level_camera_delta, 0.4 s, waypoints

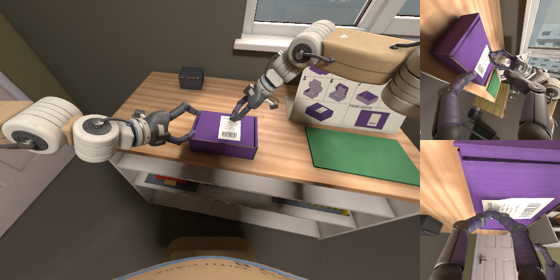R 86 385 436, -52 85 10, -18 1 -98, 0, tips 0 -3 145, 0 7 146. L -47 313 324, 67 42 61, 29 -91 31, 51, tips 0 34 147, 0 -33 147. Base. Head 0 50. Camera 474, 0 77 64, 100 0 0

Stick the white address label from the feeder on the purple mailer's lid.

R497488486499500499500t500493500i500502499 L435466512506514514501t500500500i500499500 B500500500 E499500
